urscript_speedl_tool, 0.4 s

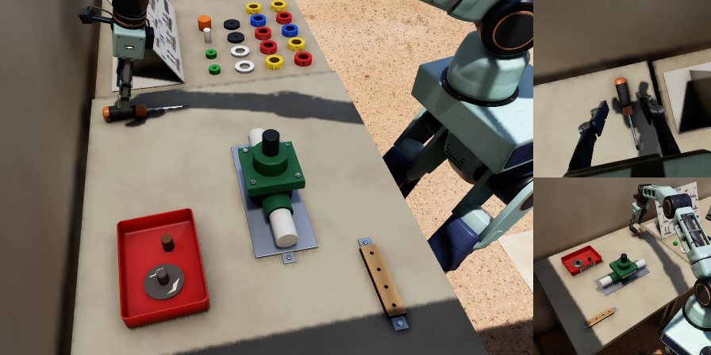R -324 630 845, -29 96 3, -23 -10 97, 62. Base. Camera 717, 0 74 67, 100 -1 0

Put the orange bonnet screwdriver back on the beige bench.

speedl(in_tool([-0.073, -0.029, -0.187, 0.12, -0.38, 0.02]), a=5)
rq_move(90)
set_base([0.000, 0.000, 0.000])
